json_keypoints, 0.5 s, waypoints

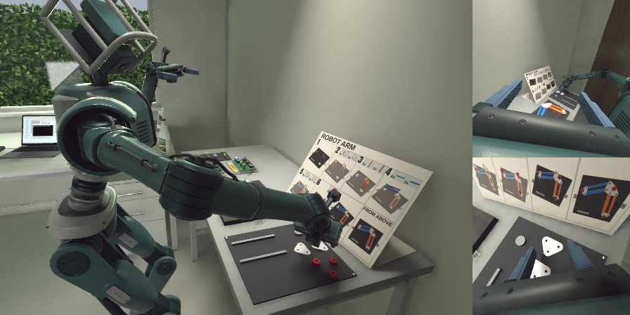R 587 -352 49, 48 41 -77, 64 -77 -1, 61. L 304 278 453, 59 -81 -7, -81 -58 -12, 110. Base. Camera 170 -864 523, 28 89 -36, 96 -29 2
{"right": {"points": [528.5, -401.7, 141.2, 560.5, -320.9, 49.0, 612.6, -383.3, 48.3]}, "left": {"points": [234.1, 374.5, 461.5, 252.0, 240.1, 445.6, 357.0, 315.1, 460.8]}, "base": [0.0, 0.0, 0.000]}

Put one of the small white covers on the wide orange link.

{"right": {"points": [537.1, -394.3, 114.8, 569.4, -314.7, 21.8, 621.5, -377.0, 21.9]}, "left": {"points": [234.5, 374.5, 461.4, 252.4, 240.1, 445.5, 357.4, 315.1, 460.6]}, "base": [0.0, -0.1, 0.000]}
